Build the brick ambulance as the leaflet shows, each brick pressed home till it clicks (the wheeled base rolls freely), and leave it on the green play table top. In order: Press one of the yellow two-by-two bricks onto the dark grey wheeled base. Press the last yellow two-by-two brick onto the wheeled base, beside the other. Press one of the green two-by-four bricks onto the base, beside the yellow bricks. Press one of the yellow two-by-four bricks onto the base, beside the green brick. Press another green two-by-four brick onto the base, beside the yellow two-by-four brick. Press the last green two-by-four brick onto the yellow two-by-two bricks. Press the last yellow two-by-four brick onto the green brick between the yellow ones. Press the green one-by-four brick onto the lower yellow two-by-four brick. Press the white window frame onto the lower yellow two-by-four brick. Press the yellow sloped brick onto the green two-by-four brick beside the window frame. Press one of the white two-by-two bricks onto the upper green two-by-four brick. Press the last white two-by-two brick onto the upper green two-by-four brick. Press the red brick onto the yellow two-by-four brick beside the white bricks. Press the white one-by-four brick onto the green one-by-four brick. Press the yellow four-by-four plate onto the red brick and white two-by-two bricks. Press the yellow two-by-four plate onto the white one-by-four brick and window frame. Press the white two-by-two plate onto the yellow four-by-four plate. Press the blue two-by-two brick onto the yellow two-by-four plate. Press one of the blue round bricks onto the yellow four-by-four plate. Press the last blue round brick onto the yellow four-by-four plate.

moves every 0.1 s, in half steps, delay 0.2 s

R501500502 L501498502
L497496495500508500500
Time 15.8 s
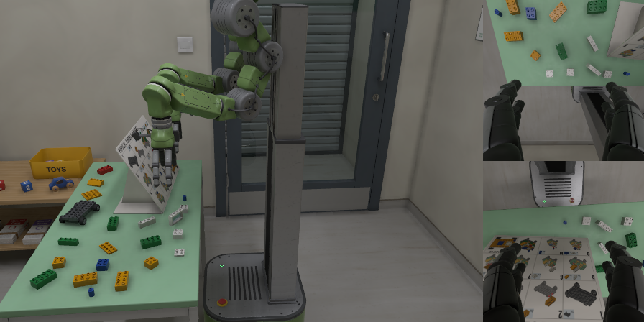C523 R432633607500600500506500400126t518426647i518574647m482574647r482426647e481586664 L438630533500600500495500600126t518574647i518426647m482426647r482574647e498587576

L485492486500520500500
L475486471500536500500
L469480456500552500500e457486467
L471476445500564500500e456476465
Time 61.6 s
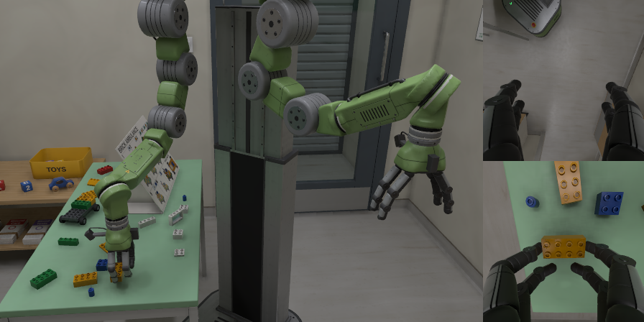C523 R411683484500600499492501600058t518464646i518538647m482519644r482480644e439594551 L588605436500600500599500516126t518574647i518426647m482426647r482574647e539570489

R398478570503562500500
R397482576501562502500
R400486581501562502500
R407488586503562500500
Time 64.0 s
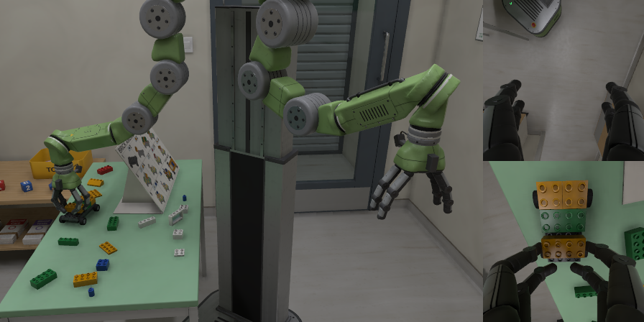C523 R343681565499600501599501483058t518464646i518538647m482517643r482483643e416592558 L588605436500600500599500516126t518574647i518426647m482426647r482574647e539570489

R501504502t500539486i500447476m500481490r500518490
R501508502m500482491
R503514500499500498500
R504520499
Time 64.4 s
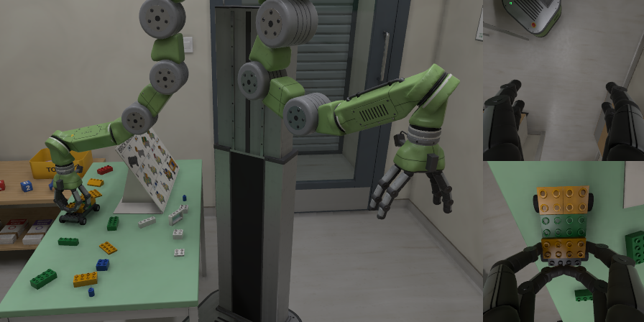C523 R343682566499600501599501483056t518465646i518537646m482505638r482495638e416593558 L588605436500600500599500516126t518574647i518426647m482426647r482574647e539570489

R506526501
R508532501
hold
R509526499498500497500
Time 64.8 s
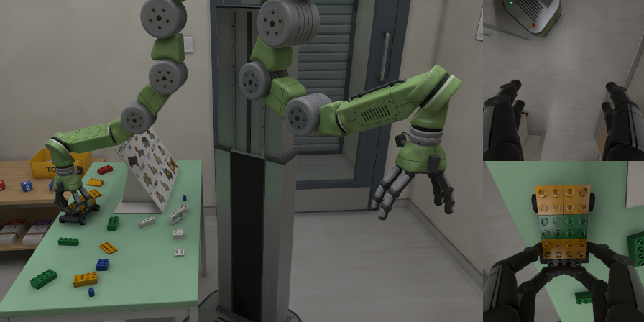C523 R343683566499600501599501483056t518465646i518538646m482505639r482495639e415592559 L589605436500600500599500516126t518574647i518426647m482426647r482574647e539570489

hold
hold
hold
R506514501499500498500t500529491i500458486m500486492r500514492
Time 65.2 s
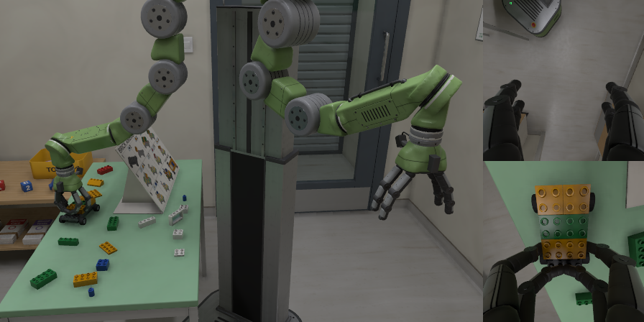C523 R343683566500600502598501483056t518465646i518538646m482505639r482495639e414592558 L589605436500600500599500516126t518574647i518426647m482426647r482574647e539570489

R501502502500500500500t500510498i500484498m500495498r500505498
R500502500t500499500i500500501m500501500r500499500
R500502500498500501500t500499500i500501500
Rt500498500i500501500m500501500r500499500
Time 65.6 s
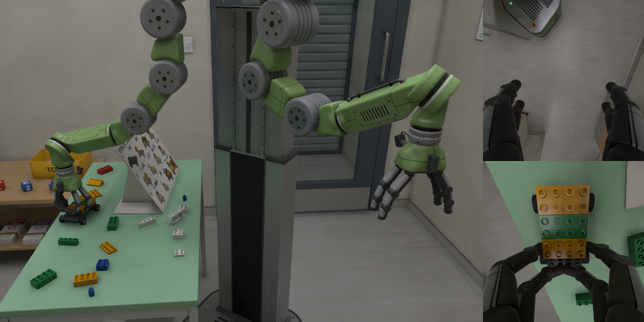C523 R343683566500600503598501483058t518465646i518539646m482505640r482494639e415593558 L588605436500600500599500516126t518574647i518426647m482426647r482574647e539570489

R503498500t500498500m500502500r500498500
Rt500495500i500504500m500508502r500492502
R500494500t500488500i500510500m500524505r500476505
R500480500t500488500i500511500m500532506r500469506
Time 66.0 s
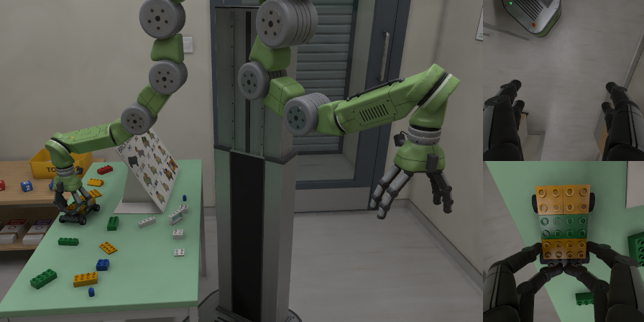C523 R343683566499600502598501483063t518462646i518541646m482508640r482491640e415593558 L588605436500600500599500516126t518574647i518426647m482426647r482574647e539570489

R501464494500496500500t500501500i500499500m500521504r500480504
R506454474500484500500t500500501i500501500m500516502r500485502
R512454445500472500500t500496500i500504500m500513501r500487501
R516460415499464498500t500495500i500505500
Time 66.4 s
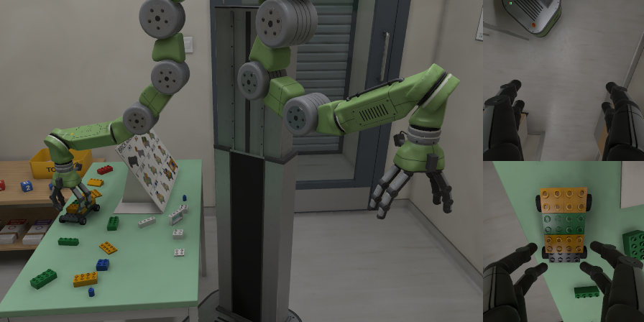C523 R343678565499600502599501485077t518454646i518548647m482536646r482464646e417593558 L588605436500600500599500516126t518574647i518426647m482426647r482574647e539570489

R518468394499458498500t500498500i500502500
R518482384499454498500t500502500i500498500
R519494381497454500500i500496500
R516504381497454500500i500497500
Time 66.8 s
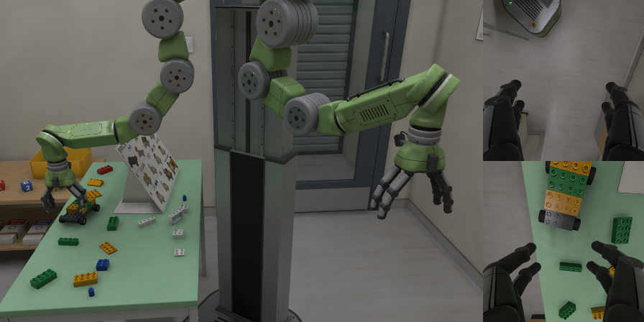C523 R347670546498600502599501512085t518450647i518552647m482547647r482453647e422592554 L588605436500600500599500516126t518574647i518426647m482426647r482574647e539570489

R516510381496454498500e482490468
R516514381498454497500
R517516382497454500500
R517518382497454500500
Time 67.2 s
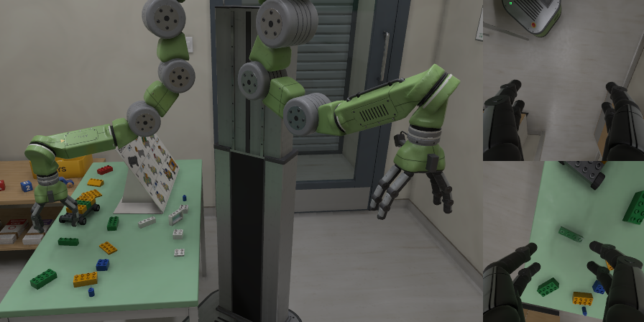C523 R350671521499600501590500544081t518452647i518549647m482547647r482453647e421591549 L588605436500600500599500516126t518574647i518426647m482426647r482574647e539570489

R520518383497454500500
R520518387497456500500
R520518397497458500500
R516516420497466500500
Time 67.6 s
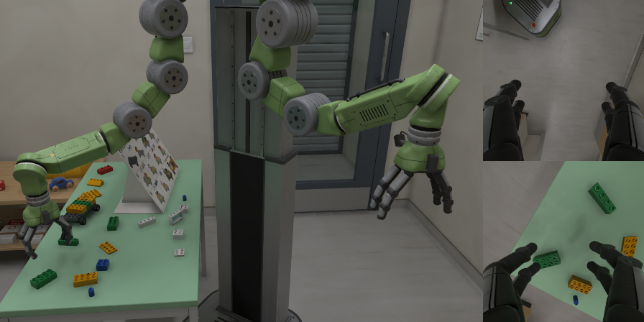C523 R353675496499600501570500571080t518452647i518548647m482547647r482452647e415589539 L588605436500600500599500516126t518574647i518426647m482426647r482574647e539570489

R512514445497478500500
R507508473497488500500
hold
R501498502
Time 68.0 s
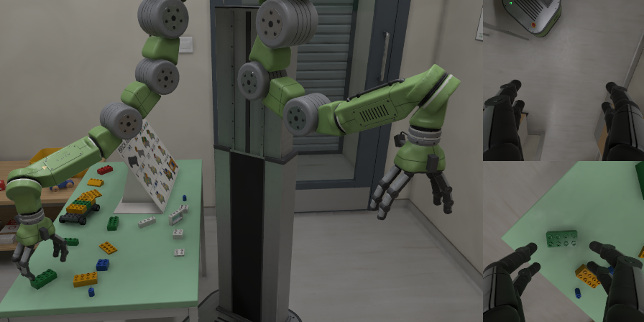C523 R356678480500600500554500584080t518452647i518548647m482547647r482452647e410586529 L588605436500600500599500516126t518574647i518426647m482426647r482574647e539570489

hold
hold
hold
R500528503
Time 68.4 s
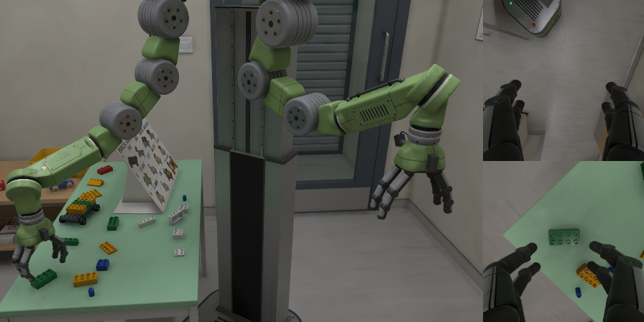C523 R357678480500600500553500585080t518452647i518548647m482547647r482452647e410586528 L588605436500600500599500516126t518574647i518426647m482426647r482574647e539570489

R501554504t500502500i500497500m500498500r500503500
R501556504t500508500i500492500m500492500r500508500
R501542502500502500500t500511500i500488500m500488500r500512500
R501526502t500510500i500488500m500488500r500512500
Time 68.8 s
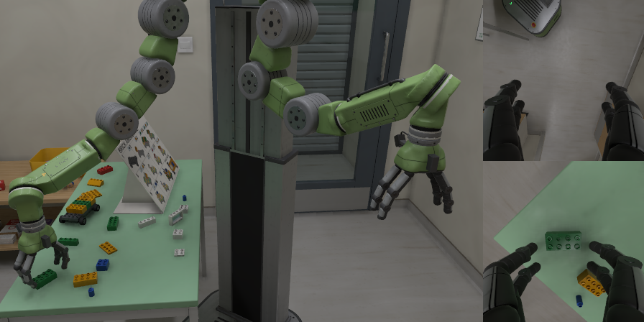C523 R357685480500600500553500585078t518453647i518547647m482547647r482454647e407585526 L588605436500600500599500516126t518574647i518426647m482426647r482574647e539570489

R501514502t500511500i500488500m500488500r500512500
R500506503t500499500i500501500m500488500r500512500
Rt500502499i500495499m500498499r500502499
R502504503t500506499i500490498m500496498r500504498
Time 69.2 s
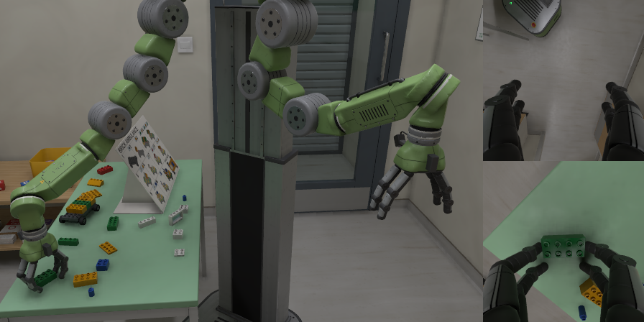C523 R357690480500600500554500584059t518463647i518538647m482532647r482468647e404584523 L588605436500600500599500516126t518574647i518426647m482426647r482574647e539570489

Rt500511498i500485497m500493497r500507497
R501502502i500486498
Rt500512499i500484498m500492499r500508499
Rr500504500
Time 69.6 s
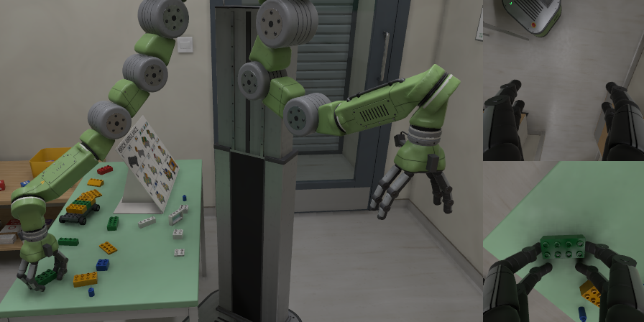C523 R357691480500600500554500584058t518463646i518537646m482525645r482475644e403584522 L588605436500600500599500516126t518574647i518426647m482426647r482574647e539570489

Ri500483498
hold
hold
R502498503
R502494503
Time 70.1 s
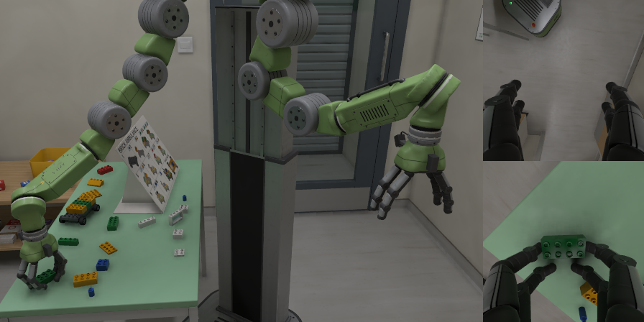C523 R357691480500600500554500584058t518463647i518538646m482519644r482480644e403584522 L588605436500600500599500516126t518574647i518426647m482426647r482574647e539570489

R500480503
R497464507
R495458531500506500500
R490460559500516500500
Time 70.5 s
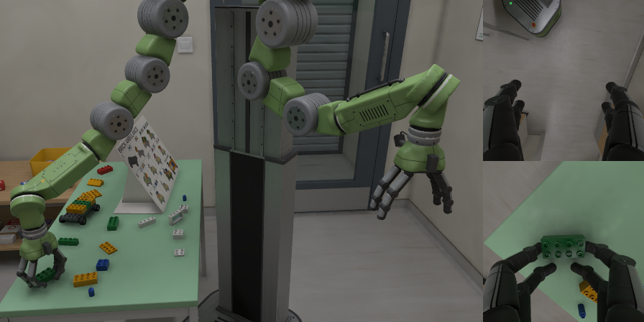C523 R356688480500600500554500584058t518463647i518537647m482519644r482480644e405584524 L588605436500600500599500516126t518574647i518426647m482426647r482574647e539570489

R484466588500534500500
R478474604500548500500
R475482613502554499500
R475486616502554499500
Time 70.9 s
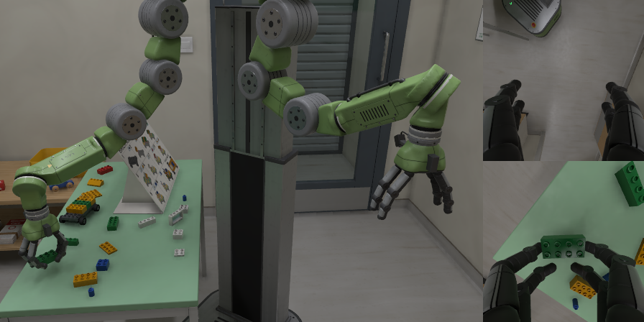C523 R354681494499600500567501574058t518463647i518537647m482519644r482480644e412589534 L588605436500600500599500516126t518574647i518426647m482426647r482574647e539570489

R476488618502554499500
R478490617502556499500
R478490617500556500500
R478492617501554502500
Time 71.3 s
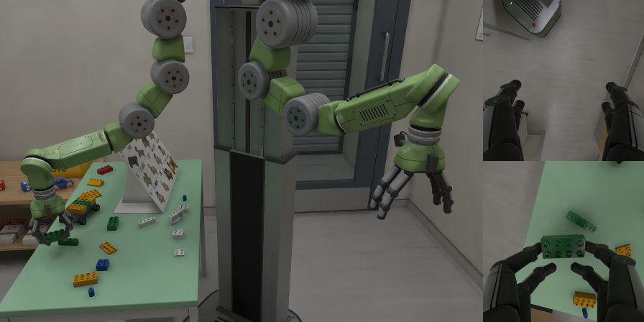C523 R349678517500600499590500543058t518463647i518537647m482519644r482480644e416591545 L588605436500600500599500516126t518574647i518426647m482426647r482574647e539570489

R479492618503554500500
R479494616503554500500
R480498603502548499500
R484506585502538499500
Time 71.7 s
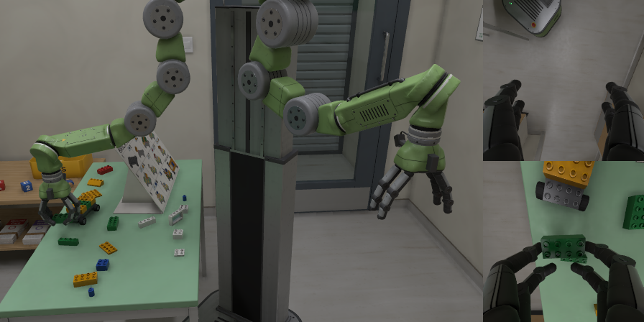C523 R345676541500600499600500505058t518463647i518537647m482519644r482480644e418592552 L588605436500600500599500516126t518574647i518426647m482426647r482574647e539570489

R490520551503522500500
R497530520
R500522503
R501508502500500500500
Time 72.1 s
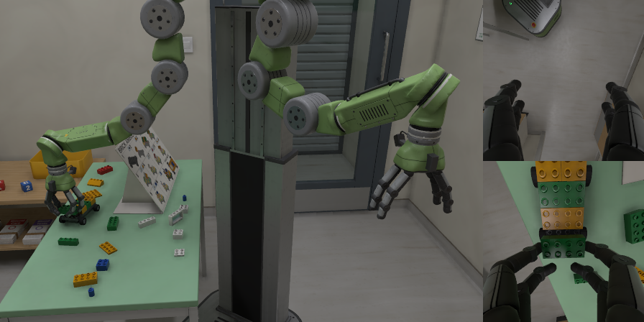C523 R342679556500600500598500482058t518463647i518537647m482519644r482480644e415592556 L588605437500600500599500516126t518574647i518426647m482426647r482574647e539570489

hold
R503498500
R501498502t500515497i500478496m500496499r500505499
R500500507t500526493i500464489m500482492r500519492
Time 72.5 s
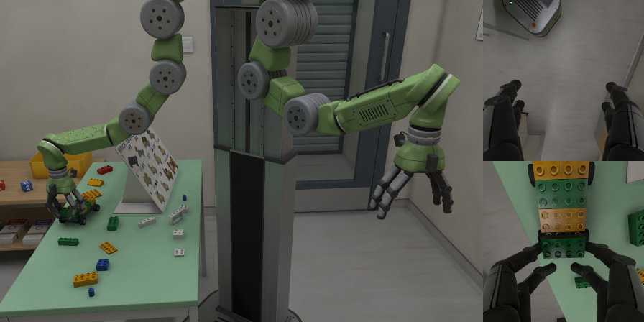C523 R342681556500600500598500482058t518463647i518537647m482519644r482480644e414592556 L588605436500600500599500516126t518574647i518426647m482426647r482574647e539570489

R501502512500502500500t500536487i500451479m500470483r500531483
R503502510i500450479m500475486r500525486
R502502506t500539485i500447476m500481490r500518490
R501504502t500538486m500482491r500518491
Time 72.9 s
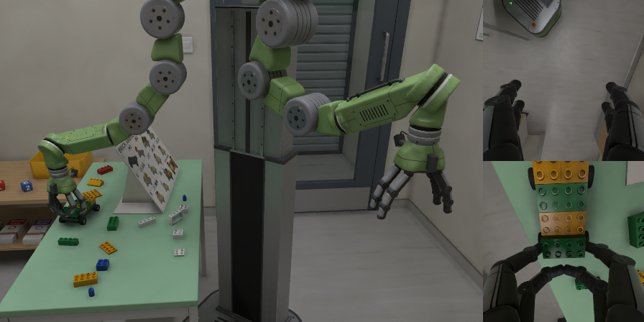C523 R342681557500600500598500481056t518464646i518537646m482505638r482495638e414592556 L588605436500600500599500516126t518574647i518426647m482426647r482574647e539570489

R501508502i500447477
R503514500
R506520501
R507528500
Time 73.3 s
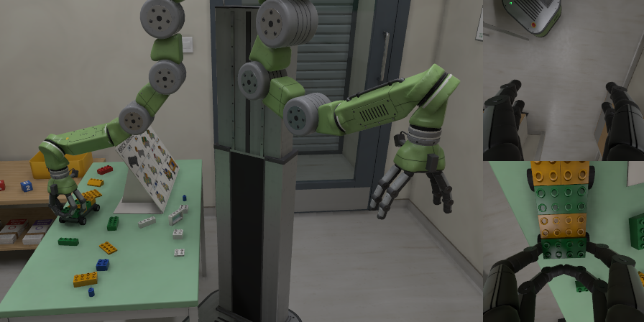C523 R342682558500600500598500481056t518465646i518538646m482505639r482495639e414592557 L588605436500600500599500516126t518574647i518426647m482426647r482574647e539570489

R508530501
R508528501
hold
hold
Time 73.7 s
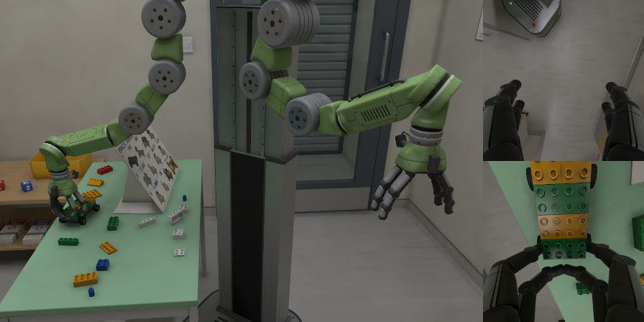C523 R342683558499600501598501481056t518465646i518538646m482505639r482495639e413592556 L589605436500600500599500516126t518574647i518426647m482426647r482574647e539570489

hold
R506512501499500498500t500520495i500470493m500490495r500510495
R503502500500500500500t500499500i500499501m500499500r500501500
R500502500i500501500m500501500r500499500
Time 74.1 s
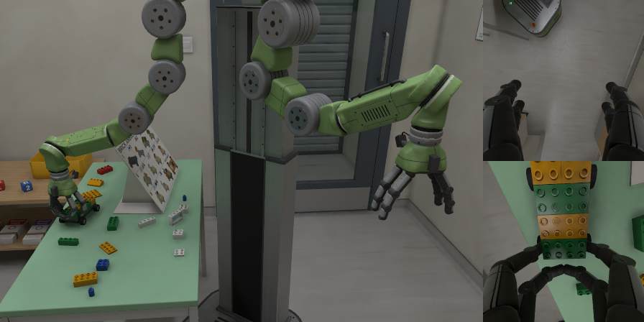C523 R342683558500600501598501481056t518465646i518537646m482505639r482495639e413592556 L588605436500600500599500516126t518574647i518426647m482426647r482574647e539570489

Rt500499500i500501500m500501500r500499500
R501500502t500499500i500501500m500501500r500499500
Rt500498500i500501500m500502500r500498500
R501496502t500491500i500507500m500516503r500484503
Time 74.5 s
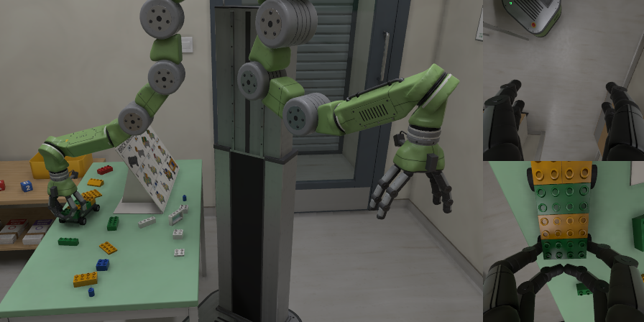C523 R342683558500600502598500481061t518463646i518541646m482507640r482493640e414592556 L588605436500600500599500516126t518574647i518426647m482426647r482574647e539570489

R501494502t500487501i500512500m500530506r500470506
R501480502498502501500t500491500i500509500m500531505r500468505
R503466500500506500500t500502500i500499500m500518503r500482503
R514460500500522500500t501500500i500501500m500512501r500488501
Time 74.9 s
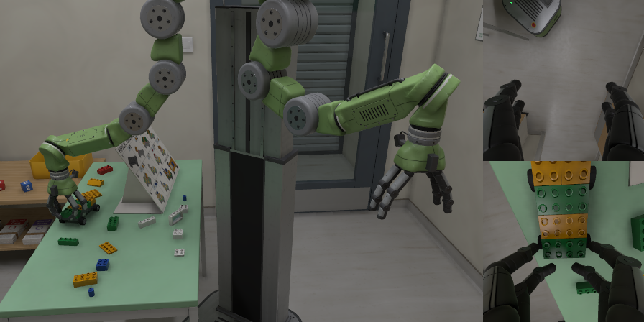C523 R342682558500600501598501481080t518452647i518549647m482527645r482473645e414592556 L588605436500600500599500516126t518574647i518426647m482426647r482574647e539570489

R530462498500540500500t500497500i500503500m500510500r500491500
R550470498500556500500t500496500i500503500m500508500r500492500
R562480498500564500500t499500500i500499500m500505500
R570492499499568498500t500502500i500497500
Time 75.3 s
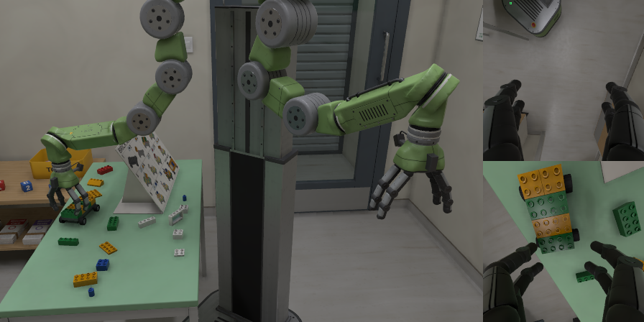C523 R346674557499600501592501462084t518451646i518551647m482544646r482456646e420593556 L588605436500600500599500516126t518574647i518426647m482426647r482574647e539570489

R572500501499568498500i500497500
R570508502499566498500r500499500
R568514503499566498500
R567518504499564498500
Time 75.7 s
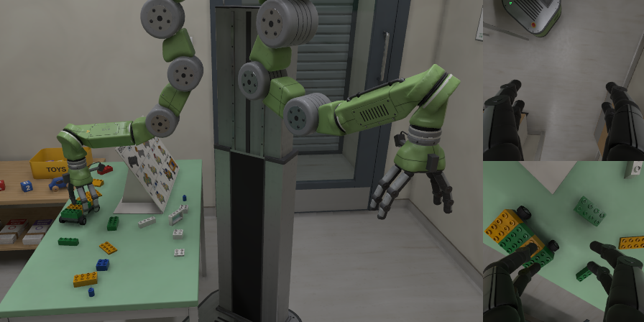C523 R361673557499600501564501423081t518452646i518549647m482547646r482453646e434594556 L588605436500600500599500516126t518574647i518426647m482426647r482574647e539570489

R560520504500558500500
R545520505500546500500
R531518502500532500500
R516510501500518500500
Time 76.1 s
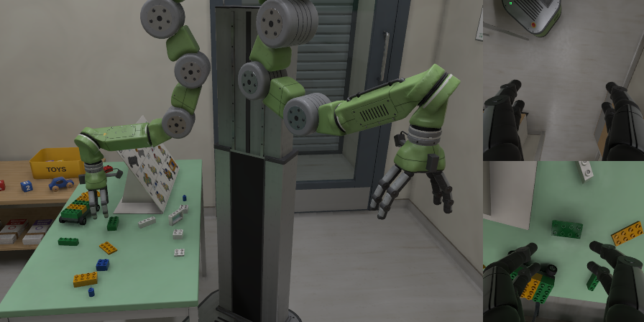C523 R374676557500600501524501403080t518452646i518549647m482547646r482452646e447595556 L588605436500600500599500516126t518574647i518426647m482426647r482574647e539570489

hold
hold
hold
hold
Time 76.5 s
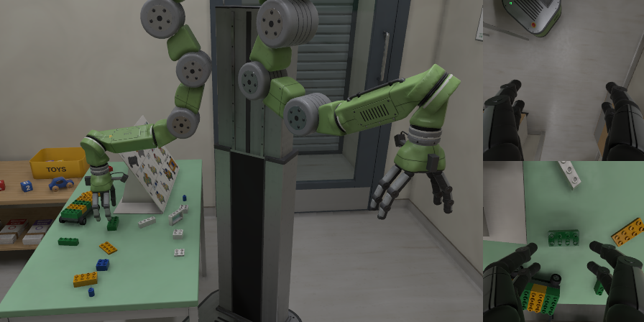C523 R377678557500600501513501401080t518452646i518549647m482547646r482452646e451595556 L588605436500600500599500516126t518574647i518426647m482426647r482574647e539570489

R498528501
R497554500498498501500t500502500i500497500m500497500r500503500
R499556498t500508500i500492500m500491500r500509500
R500542500t500511500i500488500m500488500r500512500
R500526500t500510500i500488500m500488500r500512500
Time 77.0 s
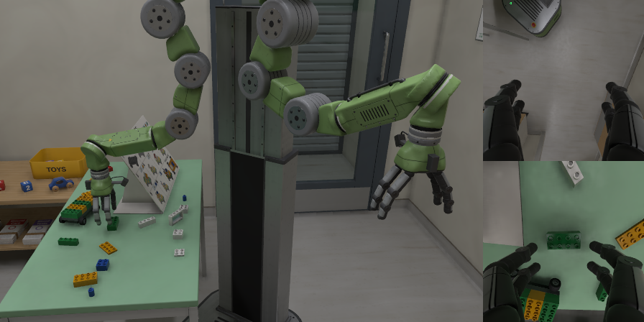C523 R377684557500600500514500401079t518452646i518548647m482547646r482453646e449596556 L588605436500600500599500516126t518574647i518426647m482426647r482574647e539570489

R501516502t500511500i500488500m500488500r500512500
Rt500499500i500501500m500488500r500512500
R501504502t500502500i500496500m500498500r500502500
R501506502t500506499i500490499m500496499r500504499
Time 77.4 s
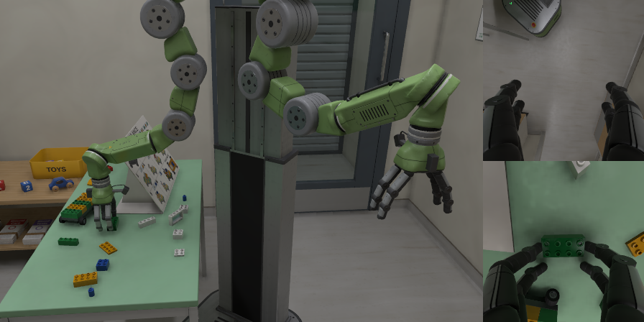C523 R376690557500600500514500401060t518462647i518538647m482534647r482466646e447597556 L588605436500600500599500516126t518574647i518426647m482426647r482574647e539570489

Rt500510498i500484497m500493497r500507497
Rr500508498
Rt500512498i500482497m500492498r500508498
hold
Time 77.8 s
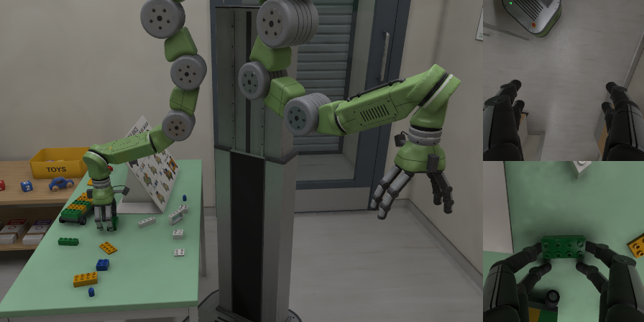C523 R376691557500600500514500401059t518463646i518538647m482526646r482473645e447597556 L588605436500600500599500516126t518574647i518426647m482426647r482574647e539570489

hold
hold
hold
R500498500
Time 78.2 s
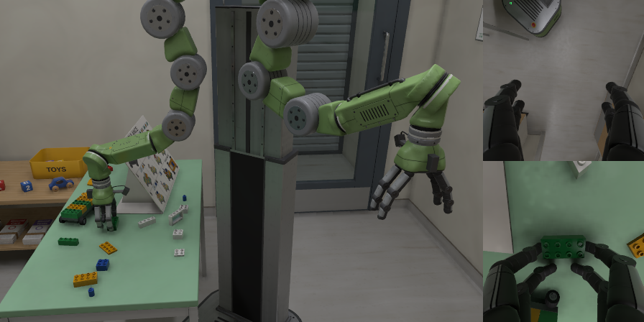C523 R376691557500600500514500401058t518463646i518538646m482519644r482481644e447597556 L588605436500600500599500516126t518574647i518426647m482426647r482574647e539570489

R500494500500502500500
R498478501500504500500
R496464505500510500500
R489456513500530500500
R485458520499552498500
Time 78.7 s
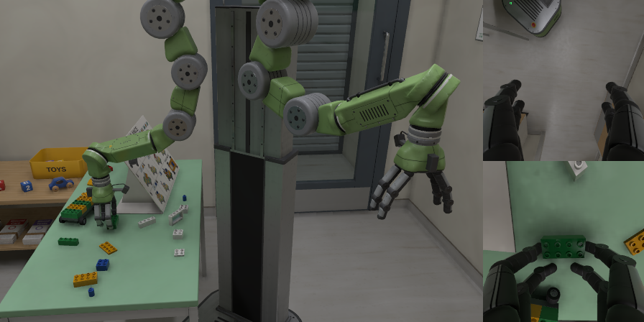C523 R376688557500600500512500401058t518463646i518538646m482519644r482481644e448597556 L588605436500600500599500516126t518574647i518426647m482426647r482574647e539570489

R475460530499564498500
R466464539500568500500
R461470542500568500500
R461478545502570499500
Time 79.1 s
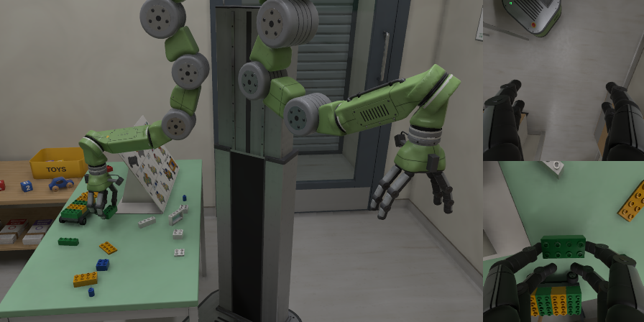C523 R373679562500600500474499403058t518463646i518538646m482519644r482481644e447596556 L588605436500600500599500516126t518574647i518426647m482426647r482574647e539570489

R459482546502570499500
R459486546500570500500
R459490546500570500500
R458494547500570500500
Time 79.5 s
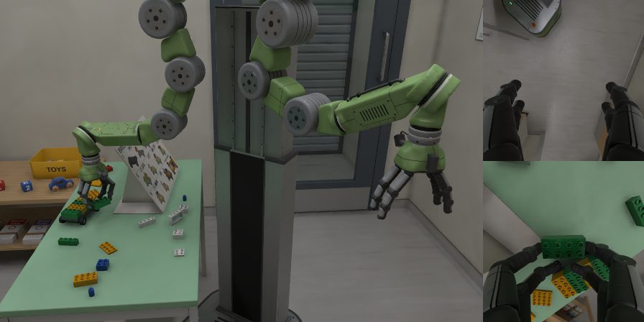C523 R364674571500600500430500428058t518463646i518538646m482519644r482481644e439596556 L588605436500600500599500516126t518574647i518426647m482426647r482574647e539570489

R459498549502568499500
R460500548502568499500
R461504545501566502500
R463508541501562502500
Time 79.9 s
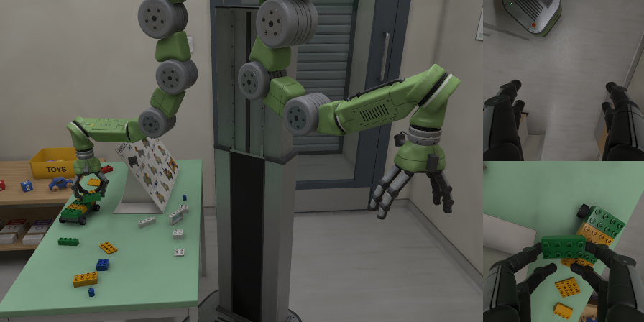C523 R356674581500600500404500471058t518463646i518538646m482519644r482481644e429596559 L588605436500600500599500516126t518574647i518426647m482426647r482574647e539570489

R472508533500550500500
R480506524500536500500
R491504511501518502500
hold
